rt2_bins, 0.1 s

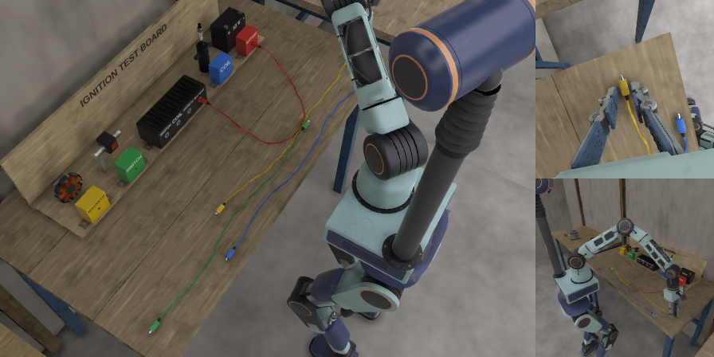R 360 -528 855, -1 -21 -98, -100 6 -1, 24. Base. Camera -104 743 2078, 29 -47 -83, -85 -53 0

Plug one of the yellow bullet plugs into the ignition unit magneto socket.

0 128 128 126 128 128 128 211 128 128 128
